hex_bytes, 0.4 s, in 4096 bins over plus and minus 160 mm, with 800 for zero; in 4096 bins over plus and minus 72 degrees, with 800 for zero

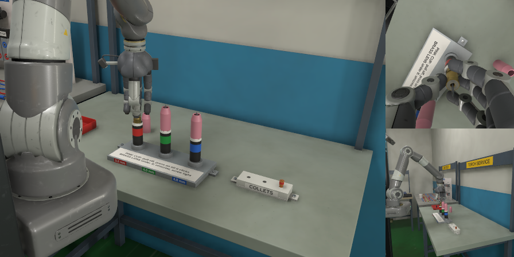R -152 421 1063, 0 100 0, -3 0 100, 16, tips 0 -16 175, 30 6 175, 0 23 180, -30 6 176. Camera 570, 1 41 91, 100 -3 0

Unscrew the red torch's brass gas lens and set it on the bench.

7D780E7FF7FD7FF315FDF8007FF8038008008008007ED7F580080F807
